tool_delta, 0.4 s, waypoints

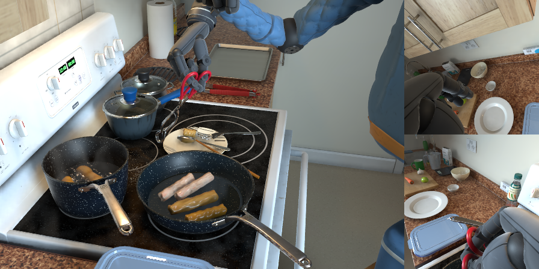R -3 377 837, 34 82 -46, -88 10 -47, 0, tips 15 45 121, 24 53 123, 6 45 63, -14 43 57. L 66 119 541, 0 100 0, 85 0 53, 96, tips 17 13 122, 29 -106 123, 6 -107 125, -18 -107 121. Camera 686, 0 51 86, 100 -1 0

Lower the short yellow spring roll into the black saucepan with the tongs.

R540535515477528531501t504514494i499489496m500500500r500500500 L500500500500500500500
